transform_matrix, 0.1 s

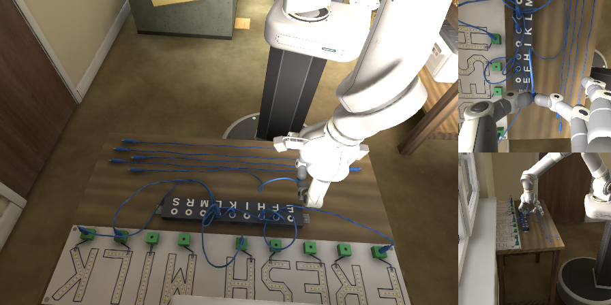R 568 110 136, -2 -14 -99, -95 -29 6, 3, tips 0 -16 159, 30 95 176, 0 10 161, -30 94 176. Base. Camera 892 53 645, -54 -19 -82, -35 94 2
matrix: 0.296 -0.955 -0.025 0.568 -0.947 -0.290 -0.140 0.110 0.127 0.065 -0.990 0.136; gripper: 0.003; thumb: 0.000 -0.016 0.159; index: 0.030 0.095 0.176; middle: 0.000 0.010 0.161; ring: -0.030 0.094 0.176
base: 0.000 0.000 0.000

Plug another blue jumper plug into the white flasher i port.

matrix: 0.282 -0.956 0.074 0.595 -0.888 -0.290 -0.357 0.074 0.363 0.035 -0.931 0.130; gripper: 0.000; thumb: 0.000 0.008 0.141; middle: 0.000 -0.025 0.132
